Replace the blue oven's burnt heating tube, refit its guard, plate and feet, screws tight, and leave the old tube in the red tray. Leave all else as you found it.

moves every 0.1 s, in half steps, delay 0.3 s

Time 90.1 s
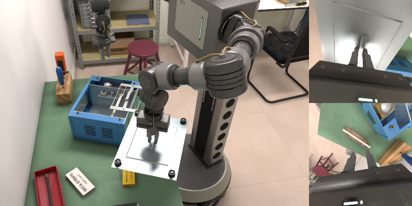C542 R434713565500600500440500420030e424615618 L498711425500600500402500521014e544613397

R504536504500466500500
R504540504500460500500
R506542505500456500500e496546504
R506542505500456500500
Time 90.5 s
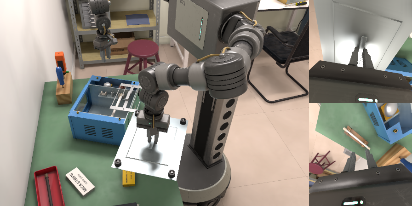C542 R435717566500600500453500412030e424618617 L498711425500600500402500521014e544613397

R506542505500456500500
R504538504500458500500
R506536505500458500500
R505534503500460500500
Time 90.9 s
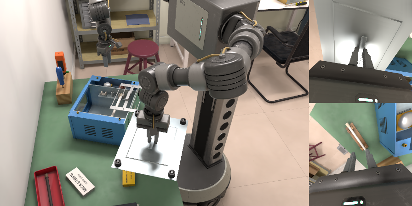C542 R436726566500600500480500402030e423626617 L498711425500600500402500521014e544613397

R504534504499464502500
R503540504500478500500
R503542504
R502530501
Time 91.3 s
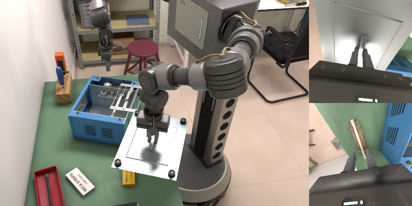C542 R437733567500600500507500400030e422631617 L498711424500600500402500521014e544613397

R502512501
hold
hold
hold
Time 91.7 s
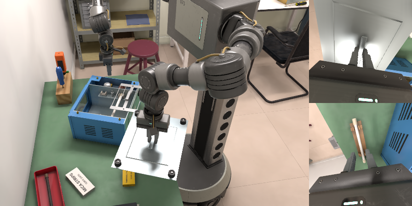C542 R437739567500600501511501401030e422635616 L498711425500600500402500521014e544613397

R500516500
R502534501
R503554504e499532493
R503560504497500501500
